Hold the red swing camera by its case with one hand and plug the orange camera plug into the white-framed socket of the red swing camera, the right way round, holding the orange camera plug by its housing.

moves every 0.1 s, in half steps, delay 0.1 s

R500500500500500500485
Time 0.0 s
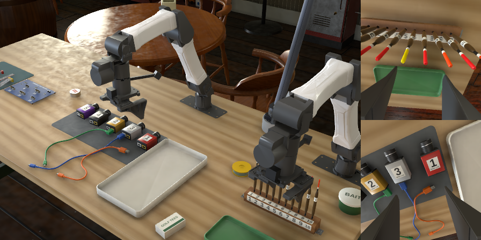C531 R458700587500600499572499431075 L565700483500600501571501429075

R512510500500494500500
R533526500500484502500
R545546501499476504500
R545564499497472507500
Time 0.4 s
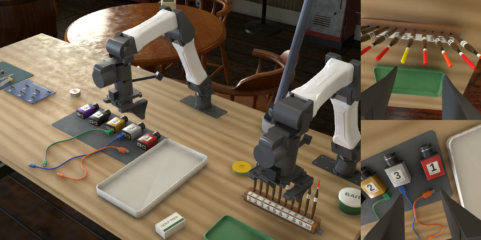C531 R463703587502600501575499434060 L565700483500600501571501429075

R526568497494476509500
R506558491492482510500
R491538485
R485520485492492510500
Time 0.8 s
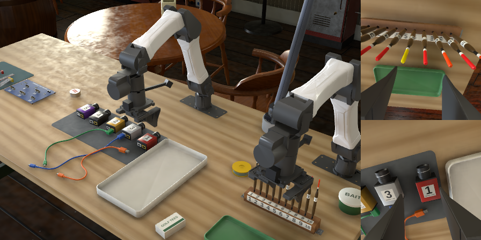C531 R469712589502600501581499441060 L565700483500600501571501429075

hold
hold
R493502493
R499512482499494504500
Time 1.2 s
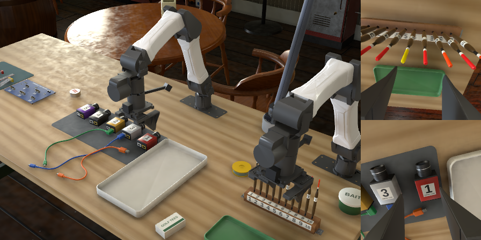C531 R468714587499600499582500442060 L565700483500600501571501429075

R502526471500492502500
R504546467500492502500
R501562471
R496560480
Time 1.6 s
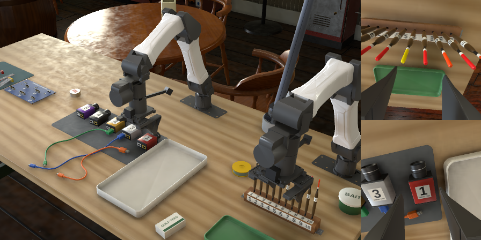C531 R469718584500600500584500446060 L565700483500600501571501429075

R493552485
R489538488
R489526488
R490516492
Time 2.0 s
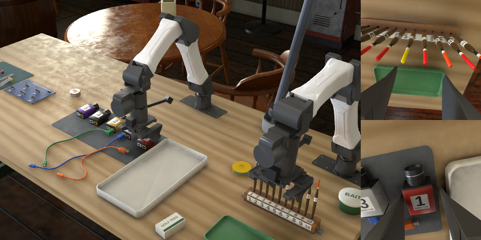C531 R469724583500600500584500446060 L565700483500600501571501429075

R493510493
hold
hold
R498504498500500502460
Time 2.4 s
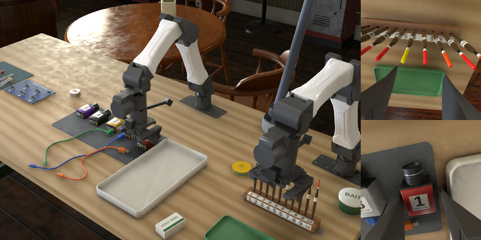C531 R468726582499600498584500446060 L565700483500600501571501429075

R498504500500500502460
R498504500500500502460
R498504500500500500490
R498504500500500500490
R498504500500500500490
R500502498
R500490498
R499474496500504500500
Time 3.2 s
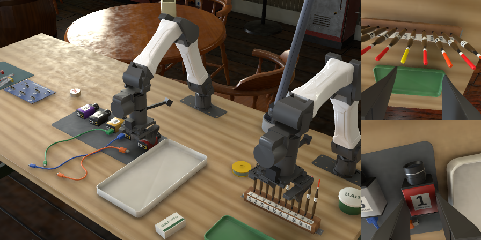C531 R468726582498600498584500446044 L565700483500600501571501429075

R506448487500516500500
R514430479502532500500
R531436470504554497500
R546456463505574495500
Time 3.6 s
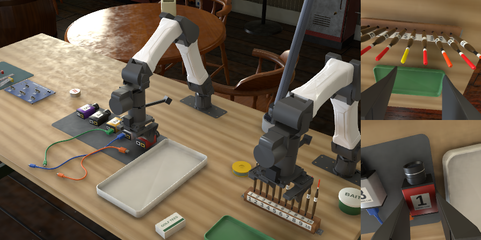C531 R467719578497600496581500442044 L565700483500600501571501429075

R555478461507588495500
R556494454507598495500
R551500447505602495500
R543504441504606497500
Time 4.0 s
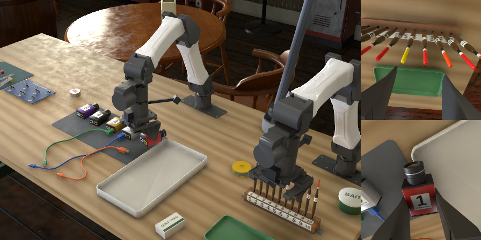C531 R474715572498600498557500418044 L565700483500600501571501429075

R543504439502606498500
R543504437502606500500
R543504437502606500500
R540502435502606500500
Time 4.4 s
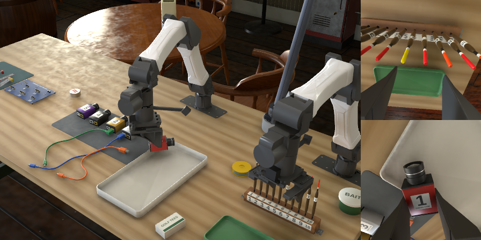C531 R481716563498600499516499401044 L565700483500600501571501429075

R538502433502608500500
R536504432502608498500
R534516434502606498500
R530532437500600498500
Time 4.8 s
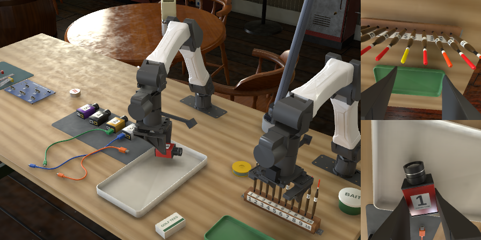C531 R487716554498600500472499404044 L565700483500600501571501429075

R521548451500580500500
R511560461498558500500
R501556471
R493544477
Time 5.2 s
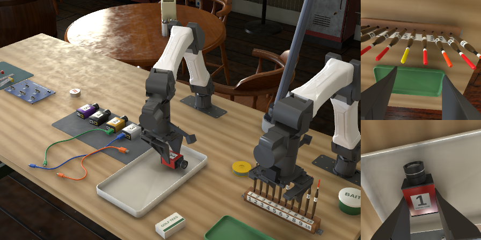C531 R492723549500600503441502419044 L565700483500600501571501429075

R492528481
R493520483494508503500
hold
hold
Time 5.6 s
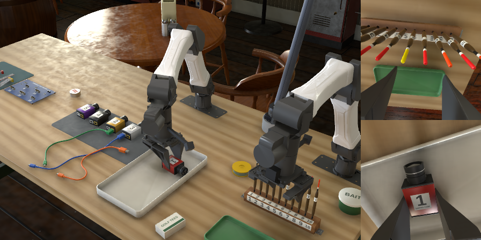C531 R492726548500600502438502422044 L565700483500600501571501429075

R491516485496506503518 L500500500500500500487
hold
hold
hold
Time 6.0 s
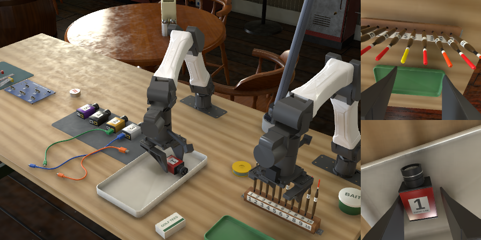C531 R491727547500600502437501423062 L565700483500600501571501429075

hold
hold
hold
hold
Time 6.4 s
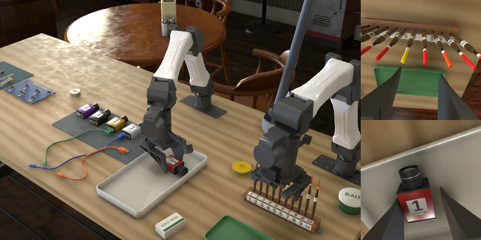C531 R491727546499600501436500423062 L565700483500600501571501429062

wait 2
R493490497498500502500
R492466500498494502500
R481436508499472504500 L487496505498500502500
R466408523499438506500 L462490514495500505500
R452404544502406508500 L427484531492502510500
R441420564502380512500 L390480550489506514500
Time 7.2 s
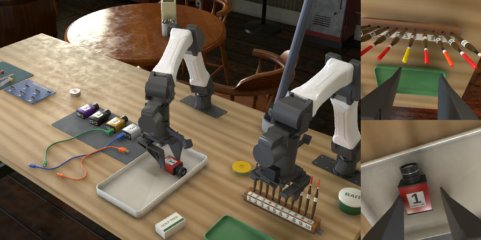C531 R489720545498600498441497419062 L564700483499600500570501428062

R438444579505364513500 L367482569487510519500
R435464586503356516500 L357490581486516523500
R430476581499352516500 L359494591487524527500
R426484571493350518500 L360496599487532529500
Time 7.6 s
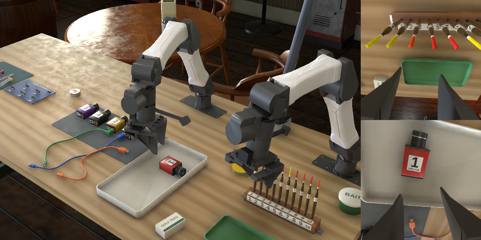C531 R478710553493600494496493400062 L544697494489599495562503421062

R422488562487350519500 L363498600488542535500
R421492552483350518500 L358502599491552538500
R419494544477350519500 L362506598492562542500
R419496536475350517500 L367512599495572546500
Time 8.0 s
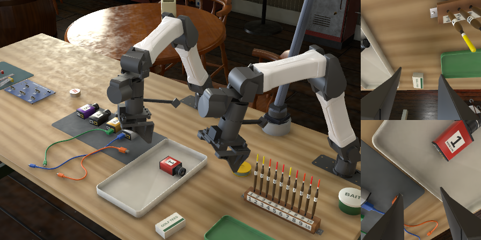C531 R468708563493599487549493413062 L528696509477597494546505412062

R423500531471350516500 L379518599495578548500
R426506529469350516500 L390526595497582549500
R432512526466350513500 L401528589497584549500
R435514523463350511500 L407524585498588553500
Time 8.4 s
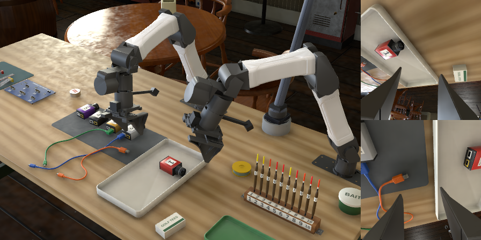C531 R455709571500596473594490466062 L512701526459591505509510401062

R441518513461350510500 L413522584501590555500
R451524512460350506500 L419528585501590555500
R467526507462358501500 L430534579502586553500
R482526503463372497500 L440542569501578547500
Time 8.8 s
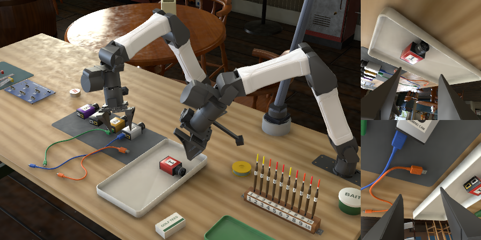C531 R446711574514593465598494521062 L504707536449583522474510404062

R496522501469394496500 L452544554501562538500
R508516498476418494500 L463536538500544531500
R514508497482444493500 L472522522501528524500
R514502497
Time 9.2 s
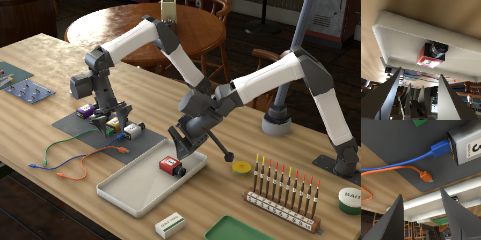C531 R441715575534587465572500570062 L499715545447574540443504418062

R512500500493480495500 L483502507500510512500
hold
hold
R517512493498482498476 L479512496502508500500
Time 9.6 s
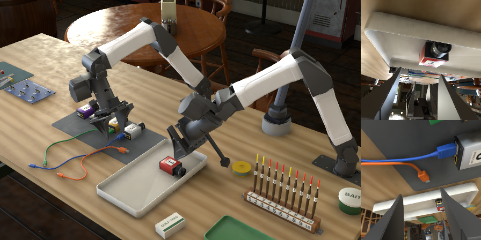C531 R442715575538586466564502576062 L497715546445572542440501420062

R526526487500470500500 L467526488505512495500
R528548486500466500500 L465544487507514495500
R524564489500468502500 L480560490507514493500
R512566498 L498564498
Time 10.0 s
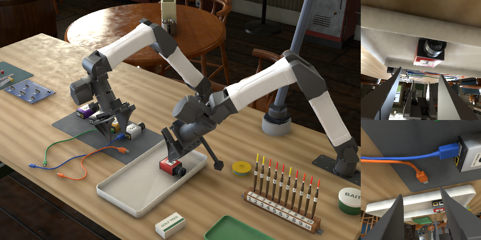C531 R445718573542585469558502582062 L492717544445571544438501422062

R499558496 L503554504
R491546496 L501536504
R487534494 L496524503
R489522494 L492514502
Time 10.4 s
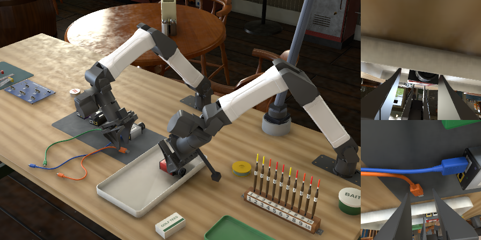C531 R448727574545585473551500586038 L492727543451573548435506424062

hold
L492504502500502502500
hold
hold
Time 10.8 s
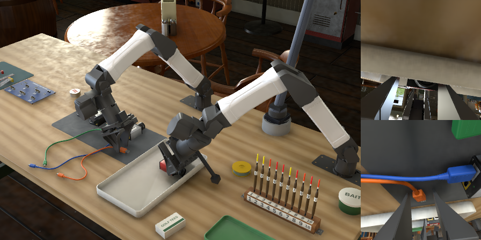C531 R447728573544585473550501586038 L492728543450572548435505424062

R494506499501496504462 L498502502500502502460
L498502502500502502460
R494506499500498502500 L500502502500502502460
L500502500500502500490
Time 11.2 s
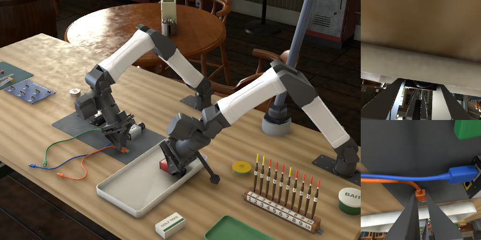C531 R447728573544585473550502587015 L491728543450572548435505424044

L500502500500502500490
L500502500500502500490
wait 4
R504488497
R511470494
R530446486500502502500
R551426478500506502500
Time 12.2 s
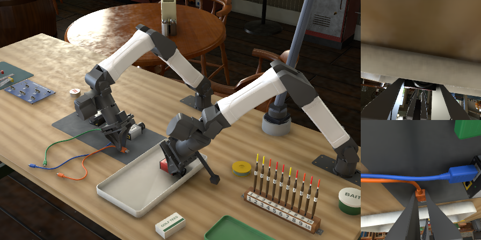C531 R447728573544586473550502587015 L491728543450572548435505425044

R574430473502512498500
R592446470503516495500
R599466464503520493500
R597478457501522494500
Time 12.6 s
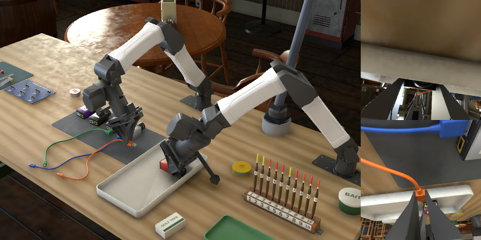C531 R458717568542586472550503586015 L491728543450572548435505425044

R585488453499522496500
R570496454498522498500
R550500462496520499500
R533500471
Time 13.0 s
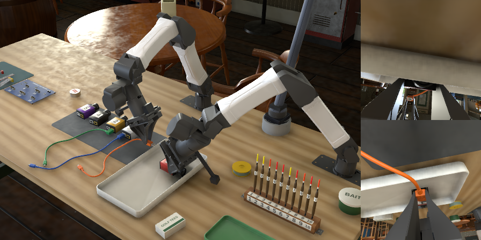C531 R472716563542586471556501583015 L491728543450572548435505425044

R516498479
hold
hold
hold
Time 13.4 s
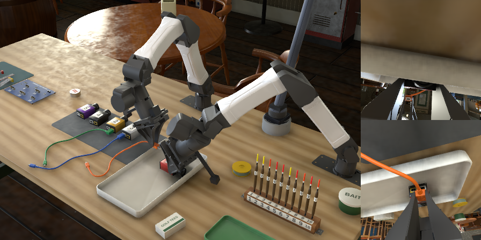C531 R475716561541586468559501580015 L491728543450572548435505425044

R503510493498502500500
R505524495
R507538495498500500500
R508544490
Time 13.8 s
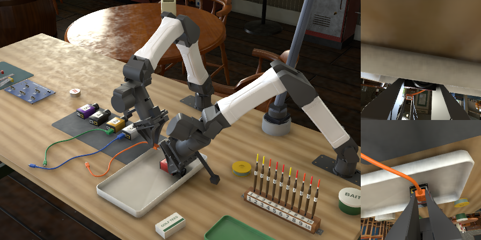C531 R476717561541586468560501580015 L491728543450572548435505425044

R507544482496500503500
R508544478
R506534478497502505500
R502524481
